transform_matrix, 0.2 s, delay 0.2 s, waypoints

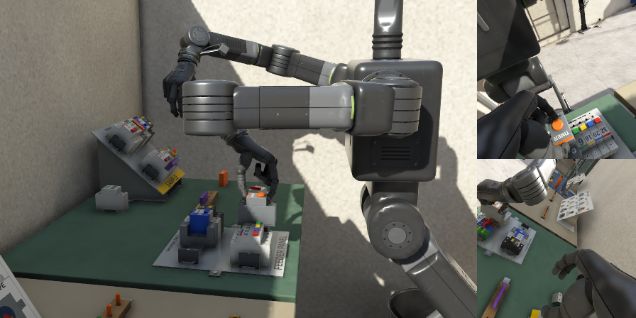R 521 -165 284, 0 0 -100, 18 98 0, 52, tips 15 13 124, 24 80 126, 6 80 125, -10 40 66, -21 39 60. L 277 106 137, -1 30 -95, 100 -1 -1, 25, tips 14 -19 124, 14 -73 125, 7 -45 63, -10 -43 56, -22 -42 51. Base. Camera 160 1099 458, 16 -96 -23, -99 -16 1
right matrix: -0.984 0.177 0.000 0.521 0.177 0.984 0.004 -0.165 0.001 0.004 -1.000 0.284; gripper: 0.052; thumb: 0.015 0.013 0.124; index: 0.024 0.080 0.126; middle: 0.006 0.080 0.125; ring: -0.010 0.040 0.066; little: -0.021 0.039 0.060
left matrix: 0.010 1.000 -0.007 0.277 0.952 -0.007 0.305 0.106 0.305 -0.009 -0.952 0.137; gripper: 0.025; thumb: 0.014 -0.019 0.124; index: 0.014 -0.073 0.125; middle: 0.007 -0.045 0.063; ring: -0.010 -0.043 0.056; little: -0.022 -0.042 0.051
base: 0.000 0.000 0.000

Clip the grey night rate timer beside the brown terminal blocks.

right matrix: -0.985 0.171 0.001 0.521 0.171 0.985 0.003 -0.166 0.000 0.003 -1.000 0.283
left matrix: 0.009 1.000 -0.005 0.278 0.952 -0.007 0.305 0.106 0.305 -0.008 -0.952 0.139; gripper: 0.011; thumb: 0.017 -0.041 0.119; index: 0.017 -0.053 0.120; little: -0.021 -0.041 0.052
base: 0.000 0.000 -0.001
